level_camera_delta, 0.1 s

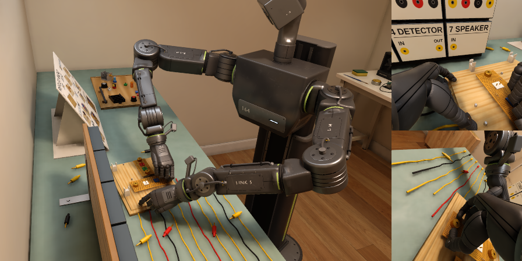R -49 655 854, 0 100 0, 47 0 -88, 11, tips 14 22 90, 15 56 91, 5 36 63, -8 34 56, -18 33 50. L -73 654 744, -31 77 56, 88 1 48, 57, tips 12 10 103, 13 -82 105, 5 -36 62, -9 -33 56, -18 -33 51. Base. Camera 679, 4 48 88, 100 -8 0

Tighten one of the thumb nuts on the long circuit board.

R500500500500500500495t500504501i500496501m500500500r500500500l500500500 L501503501500500499485t499498500i498507501m500500501r500500500l500500500 B500500500
